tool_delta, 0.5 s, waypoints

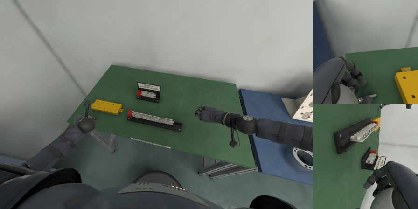R 251 541 344, 3 64 77, -100 0 4, 25, tips 15 19 124, 15 74 125, 7 44 74, -10 40 66, -22 39 59. L -421 633 362, 2 83 56, 100 1 -4, 11, tips 17 -29 107, 18 -65 108, 6 -43 74, -10 -40 66, -22 -39 60. Base. Head 7 54. Camera 651, 0 81 59, 100 0 0

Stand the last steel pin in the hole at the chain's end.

R500500500t500500500i500501500m500500499r500500499l500500500 L486504518500500499501t501500500i500500500m500499500r500501500l500500500 B500500500
